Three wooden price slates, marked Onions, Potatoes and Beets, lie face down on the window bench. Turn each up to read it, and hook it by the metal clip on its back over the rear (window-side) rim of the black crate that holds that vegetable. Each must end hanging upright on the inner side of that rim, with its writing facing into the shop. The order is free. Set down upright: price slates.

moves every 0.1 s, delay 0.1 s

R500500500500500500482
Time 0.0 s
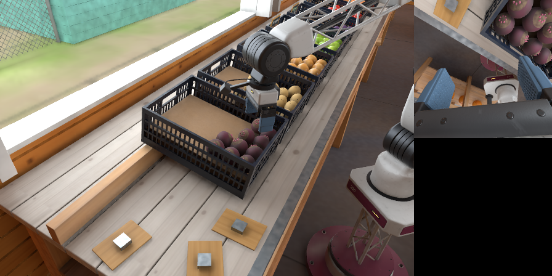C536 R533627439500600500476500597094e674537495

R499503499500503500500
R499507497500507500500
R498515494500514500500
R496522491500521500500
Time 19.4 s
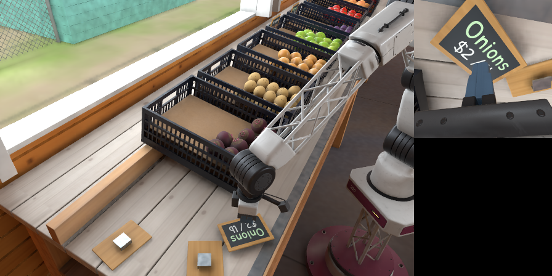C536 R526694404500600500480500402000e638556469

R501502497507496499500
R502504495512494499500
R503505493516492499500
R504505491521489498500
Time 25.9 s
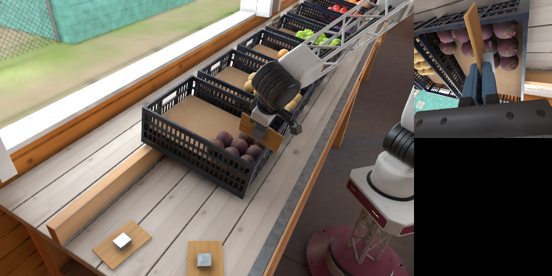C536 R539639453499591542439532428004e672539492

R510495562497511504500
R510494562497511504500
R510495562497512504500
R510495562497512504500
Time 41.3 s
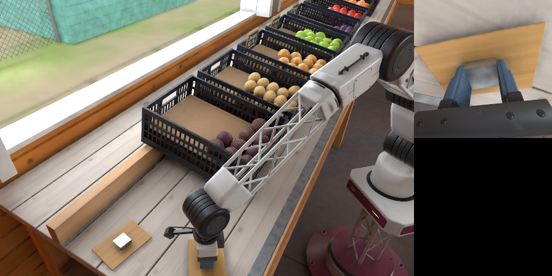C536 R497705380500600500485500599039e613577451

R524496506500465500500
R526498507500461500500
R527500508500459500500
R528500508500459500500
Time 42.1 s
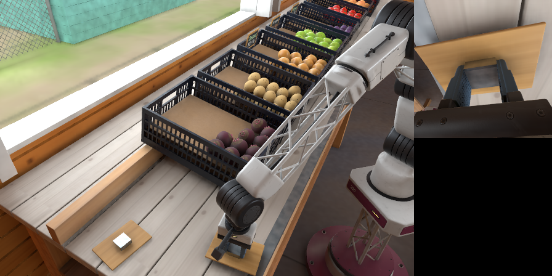C536 R520704387500600500403500525039e628566457

R527499508500459500500
R528500508500459500500
R528500508500459500500
R527500507500458500500
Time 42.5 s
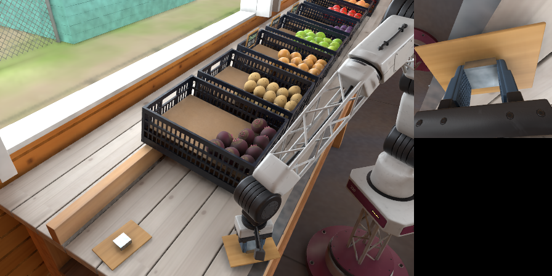C536 R531704390500600500406500465039e636561460

R527500507500459500500
R525501507501463500500
R521504506501469500500
R515507505500478499500
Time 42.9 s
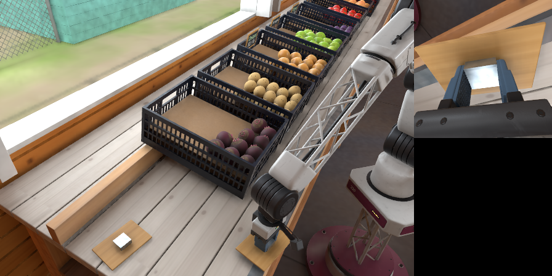C536 R542705393499600500438500421039e642557463

R508509503500486499500
R504509501500493500500
R502507500500498500517
R500503500
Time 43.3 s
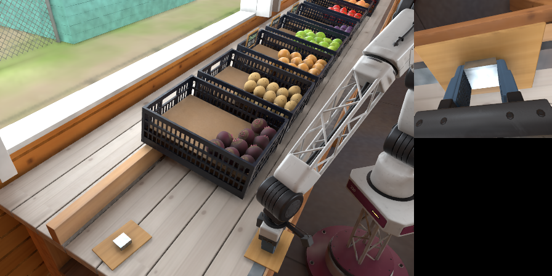C536 R544708394500600500449500414039e642558462

hold
hold
hold
hold
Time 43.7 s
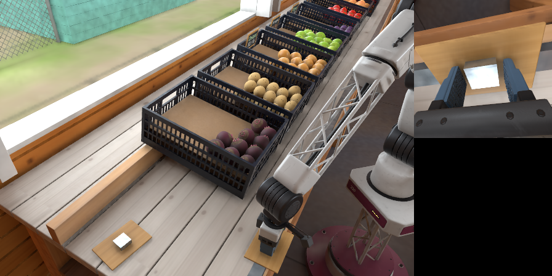C536 R544709394500600500449500414056e642558462

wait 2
R500496500
R501492500500501501500
R503488498502504504500
R507488496503508508500
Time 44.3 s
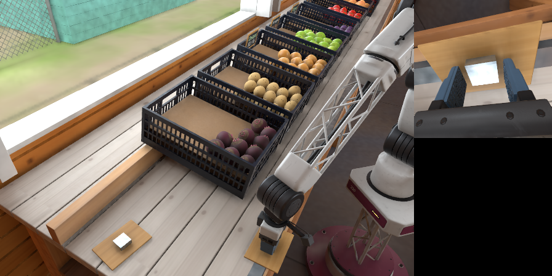C536 R545706393498600501447500415056e644557463

R511490493505513513500
R514494491506517517500
R515497490506519519500
R516498491505519519500e522504495
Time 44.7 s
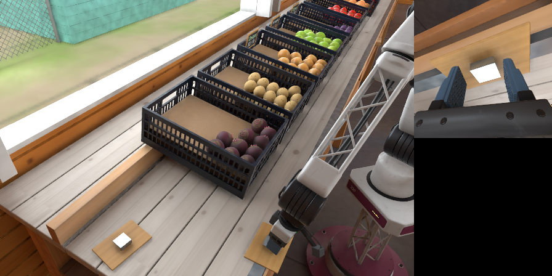C536 R549703391480597510432494427056e651554463

R516499491504518520500e523510496
R516499491503518521500e521511495
R516500491502518522478
R514501492501518524500
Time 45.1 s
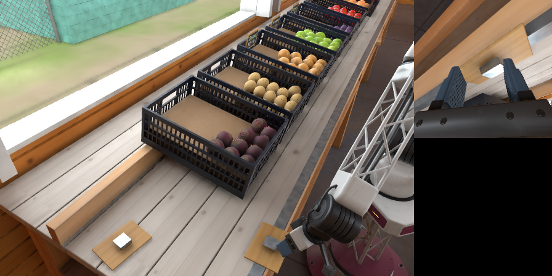C536 R557702386454585526419471449056e661558460

R511502494500518526500
R506504496498517527500
R502506498497516529500
R500508500496515531500
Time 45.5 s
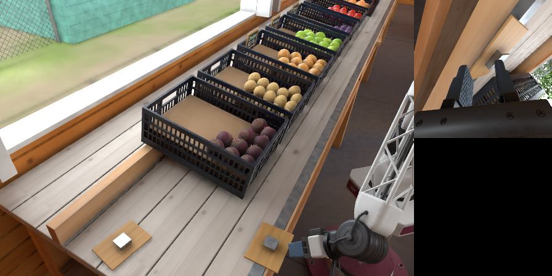C536 R560704384433563538426439470034e664565454

R499509501495513532500
R498508501493511532500
R498508502493509532500
R498508502493507532500
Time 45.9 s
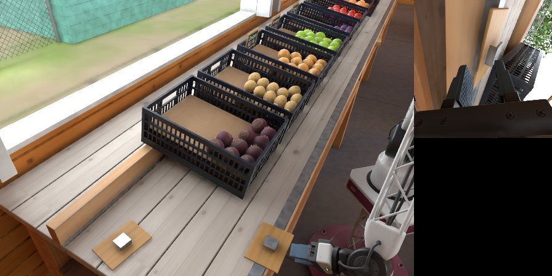C536 R559707385417532547459410488034e662575446

R498508502492506531496
R495507504493504526500
R490505507495502520500
R486504510498502512500
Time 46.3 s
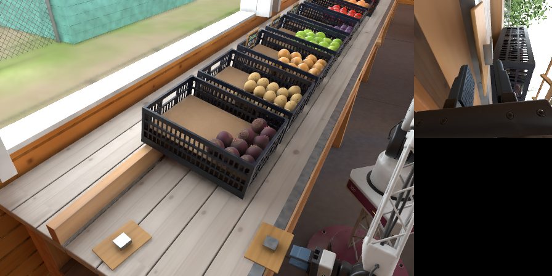C536 R557710386413504550495400499030e658585440

R484502510499501506500
R485500509
R489500507
R494500503
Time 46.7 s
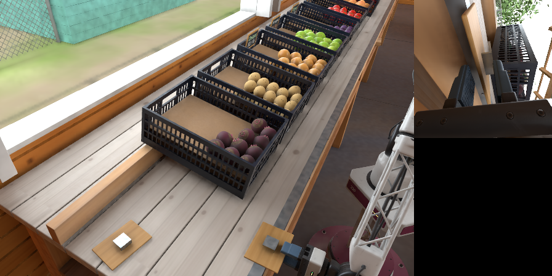C536 R551710390414500551500400500030e654587441

hold
hold
R500500500500500500470
hold
hold
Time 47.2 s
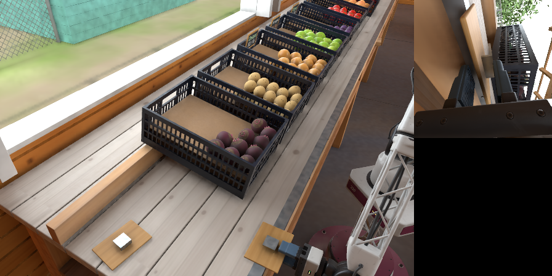C536 R550710390414500551500400500023e654587441

hold
hold
hold
hold
R500497500
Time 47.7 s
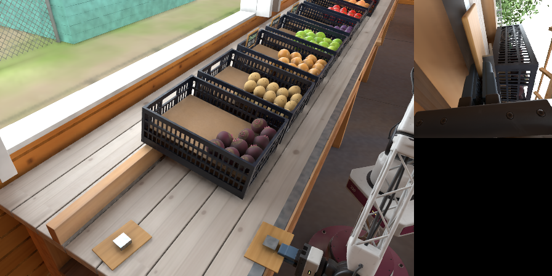C536 R550710390414500551500400500004e654587441

R500492501
R498483502498501498500
R494475505495502496500
R489468509490504494500
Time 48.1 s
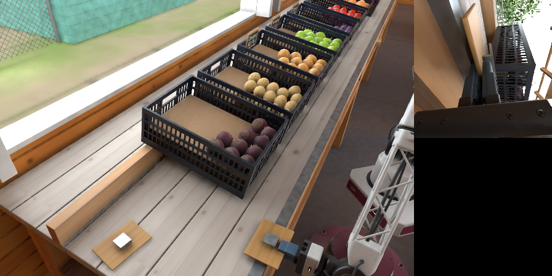C536 R550705391414503551498400502004e655585443

R484465514485507491500
R480461518480508488500
R477461520477509486500
R475461521476510484500
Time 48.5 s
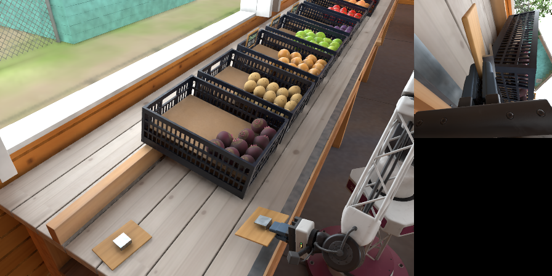C536 R541688398423532556483406531004e660571458

R475461520475510484500
R475461519475510484500
R475461519475510484500
R475460519475510485500
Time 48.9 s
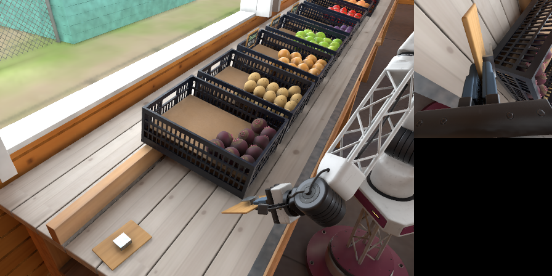C536 R530672407443567548471430565004e662560470

R476460519475510485500
R476460518475510484500
R476459517476510484500
R478463516478509486500
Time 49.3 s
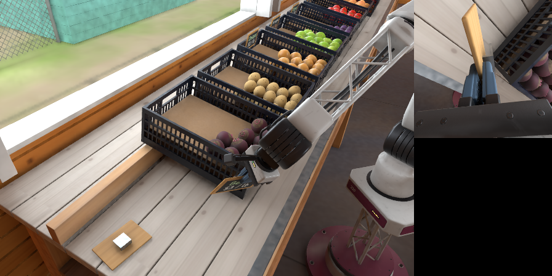C536 R521656413464589528470460587004e662555477

R481469514481508488500
R486477510485506491500
R490484507490504494500
R495492504495502496500
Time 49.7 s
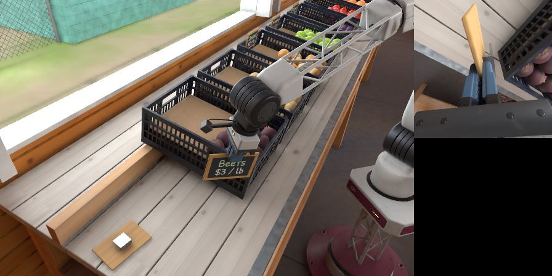C536 R514644418481598507475488596004e658552483

R498496501
hold
hold
R498497506500498500500
R494494513501496500500
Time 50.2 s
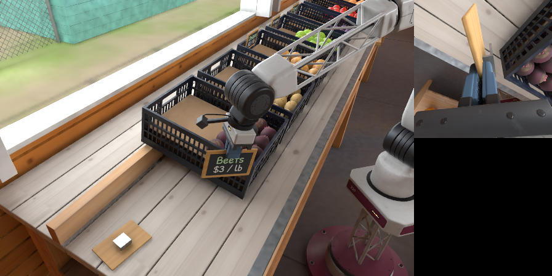C536 R513643419483599505476492597004e657552484

R489489523502493500500
R485486533502490499500
R480482543503487499500
R477482550504486499500
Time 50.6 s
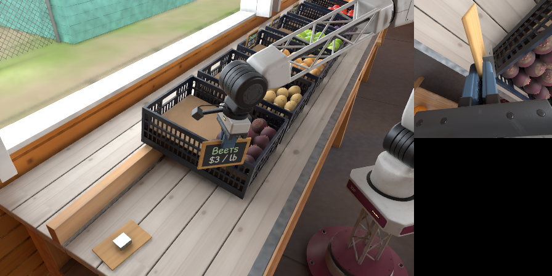C536 R508638431484599505464490593004e656551488

R475483554504486499500
R474486555503486499500
R474490555503486499500
R474491556504486499500
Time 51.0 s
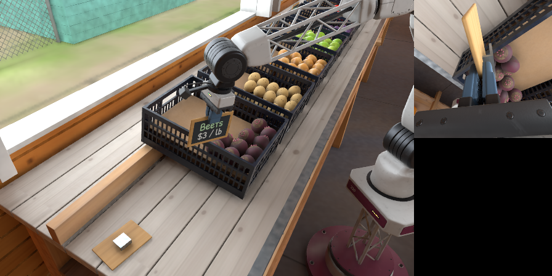C536 R497631453484599506445486583004e652551493

R474491556504487499500
R473491556504487499500
R473492556504486499500
R474492556503487500500
